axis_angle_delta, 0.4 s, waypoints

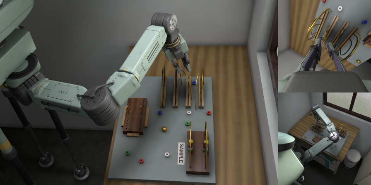R 681 353 166, 19 20 -96, -67 -69 -27, 20. Base. Camera 1046 -574 1126, -36 57 -74, 90 43 -10

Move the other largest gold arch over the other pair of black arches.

position: 0.4 0.4 -2.3; rotation: 0.39 -0.37 -0.84 0.1; gripper: 1.6
